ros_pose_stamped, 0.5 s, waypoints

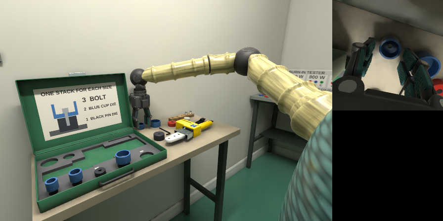R 815 -364 835, 0 1 -100, -25 -97 -1, 55. Base. Camera 202 214 1142, 59 -76 -28, -79 -61 -2
pose: {position: {x: 0.8151, y: -0.3643, z: 0.8347}, orientation: {x: -0.992, y: 0.128, z: -0.002, w: 0.003}}
gripper: {position: 0.0550}
base: {forward: 0.0000, left: 0.0000, turn_left: 0.000}

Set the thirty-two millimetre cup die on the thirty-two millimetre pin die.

pose: {position: {x: 0.8151, y: -0.3643, z: 0.8307}, orientation: {x: -0.992, y: 0.128, z: -0.002, w: 0.003}}
gripper: {position: 0.0149}
base: {forward: 0.0001, left: 0.0000, turn_left: 0.000}
